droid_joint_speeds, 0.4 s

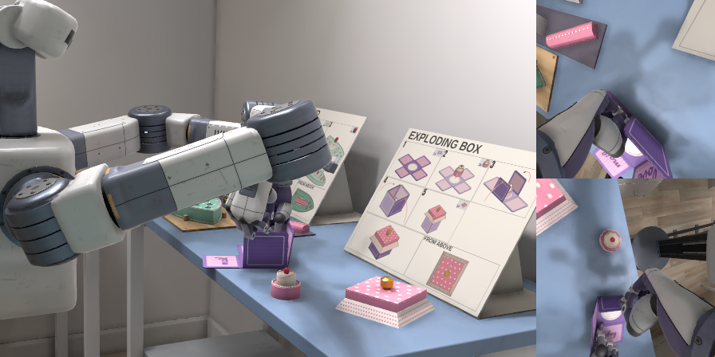R joints 113 26 -99 103 -66 79 37, 496 -11 84, 47 48 -74, -64 -38 -66, 0, tips 21 44 80, 18 45 124, 6 44 74, -10 40 66, -22 39 59. L joints 100 26 -98 78 104 -94 113, 564 82 15, -38 -50 -77, -32 -71 62, 0, tips 21 -44 81, 17 -48 124, 6 -44 74, -10 -40 66, -22 -38 59. Torso joints 465. Base. Camera -92 -1220 434, 43 88 -18, 90 -43 4

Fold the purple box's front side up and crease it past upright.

[0.16, -0.42, -0.07, 0.15, 0.21, -0.10, 1.05, 1.00, 0.000, 0.000, 0.000, 0.000, 0.000, 0.000, 0.000, 0.000, 0.000, 0.000, 0.000, 0.000, 0.000, 0.000, 0.000, 0.00, -0.01, 0.00, -0.01, 0.00, 0.00, 0.00, 1.00, 0.000, 0.000, 0.000, 0.000, 0.000, 0.000, 0.000, 0.000, 0.000, 0.000, 0.000, 0.000, 0.000, 0.000, 0.000, 0.000, 0.000, 0.000, 0.000]
